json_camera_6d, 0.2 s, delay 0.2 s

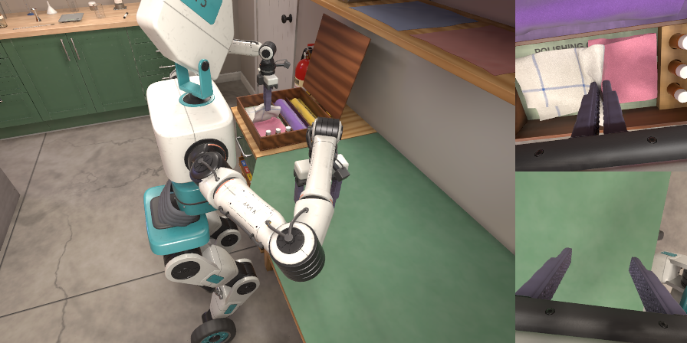R 164 102 885, 2 76 66, -97 16 -16, 89. L 44 -296 1428, 1 76 66, 33 62 -72, 6. Base. Camera 812, -1 -75 -66
{"right": {"position": [0.164, 0.102, 0.885], "rotation": [0.222, 0.636, -0.739, -0.975, 0.158, -0.156], "gripper": 0.089}, "left": {"position": [0.044, -0.296, 1.428], "rotation": [0.944, -0.224, 0.242, 0.329, 0.616, -0.716], "gripper": 0.006}, "base": [0.000, 0.000, 0.000]}

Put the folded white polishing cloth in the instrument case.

{"right": {"position": [0.164, 0.102, 0.885], "rotation": [0.222, 0.636, -0.739, -0.975, 0.158, -0.156], "gripper": 0.089}, "left": {"position": [0.033, -0.324, 1.455], "rotation": [0.944, -0.224, 0.242, 0.329, 0.616, -0.716], "gripper": 0.005}, "base": [0.000, 0.000, 0.000]}
